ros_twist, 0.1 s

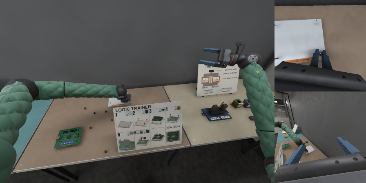R 793 -370 477, 46 89 -7, 87 -43 23, 110. L 820 128 39, 43 -7 -90, -15 -99 0, 11. Base. Camera 148 1 766, 74 3 -68, 4 -100 0

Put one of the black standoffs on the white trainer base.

right_twist: {linear: {x: 0.000, y: 0.000, z: 0.000}, angular: {x: 0.00, y: 0.00, z: 0.00}}
right_gripper: {position: 0.110}
left_twist: {linear: {x: 0.001, y: -0.004, z: -0.030}, angular: {x: 0.00, y: 0.00, z: 0.00}}
left_gripper: {position: 0.000}
cmd_vel: {linear: {x: 0.000, y: 0.000}, angular: {z: 0.00}}
